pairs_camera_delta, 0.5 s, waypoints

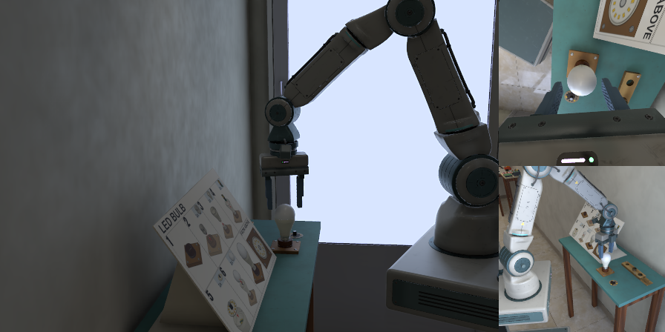R 85 89 1398, 3 97 22, -100 5 -8, 61. Camera 1276, -3 -97 -22

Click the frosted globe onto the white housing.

position x=+26 y=-64 z=-4 rotation rx=-0.1 ry=+0.0 rz=+0.0 grip=+24
